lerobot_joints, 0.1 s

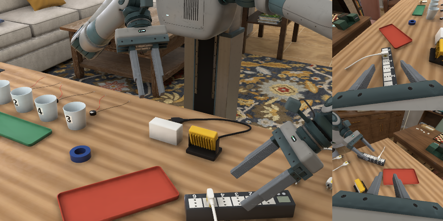R joints 66 -8 -54 91 -141 85 24, 649 270 221, 44 55 -71, 78 -63 0, 38. L joints 68 72 -78 70 -48 55 -72, 676 541 74, 47 -56 -68, -77 -64 0, 94. Torso joints 638. Camera 1270 784 605, -70 -53 -48, -60 80 -1
{"right_j1.pos": 65.8, "right_j2.pos": -8.5, "right_j3.pos": -54.4, "right_j4.pos": 90.5, "right_j5.pos": -140.6, "right_j6.pos": 85.2, "right_j7.pos": 24.1, "right_grip.pos": 30, "left_j1.pos": 67.8, "left_j2.pos": 71.9, "left_j3.pos": -78.4, "left_j4.pos": 69.8, "left_j5.pos": -48.1, "left_j6.pos": 55.3, "left_j7.pos": -71.9, "left_grip.pos": 73, "t1.pos": 638.1}

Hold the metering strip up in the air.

{"right_j1.pos": 65.9, "right_j2.pos": -8.5, "right_j3.pos": -54.3, "right_j4.pos": 90.5, "right_j5.pos": -140.5, "right_j6.pos": 85.3, "right_j7.pos": 24.1, "right_grip.pos": 30, "left_j1.pos": 67.2, "left_j2.pos": 69.1, "left_j3.pos": -80.7, "left_j4.pos": 68.7, "left_j5.pos": -47.2, "left_j6.pos": 51.8, "left_j7.pos": -72.5, "left_grip.pos": 64, "t1.pos": 637.0}
